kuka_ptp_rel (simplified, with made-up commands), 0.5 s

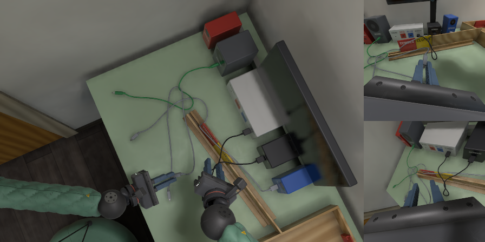R joints 77 65 -113 123 17 -39 -77, 685 -270 1015, 65 28 -71, 2 -94 -35, 29. L joints 21 23 -71 105 -31 -35 -135, 602 -172 886, 72 -62 -31, -69 -67 -28, 9. Torso joints 912. Base. Camera 597 -188 2133, 15 5 -99, 43 -91 2

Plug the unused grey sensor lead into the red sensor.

R: PTP_REL {A1 -0.01, A2 0.06, A3 0.01, A4 0.06, A5 -0.05, A6 0.00, A7 0.02}
L: PTP_REL {A1 7.09, A2 2.57, A3 -3.69, A4 -4.48, A5 -2.74, A6 18.42, A7 -2.50}
L: GRIP(0.0)
